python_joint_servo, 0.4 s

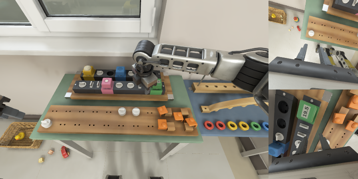R joints 74 17 -88 90 -113 88 -50, 459 -34 121, 13 -6 -99, -83 -56 -7, 40. L joints 52 112 -64 137 87 -65 30, 269 393 205, 17 0 -99, 0 -100 0, 40. Torso joints 455. Base. Head 2 52. Camera 116 2 541, 62 2 -78, 3 -100 0
right.servo_j([1.292, 0.295, -1.544, 1.562, -1.980, 1.539, -0.880])
right.gripper.move(0.040)
left.servo_j([0.907, 1.954, -1.124, 2.393, 1.514, -1.128, 0.520])
left.gripper.move(0.040)
torso.move(0.455)
base.move(0.000, 0.000, 0.000)
head.move(0.027, 0.900)

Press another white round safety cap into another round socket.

right.servo_j([1.315, 0.281, -1.724, 1.811, -2.149, 1.471, -1.190])
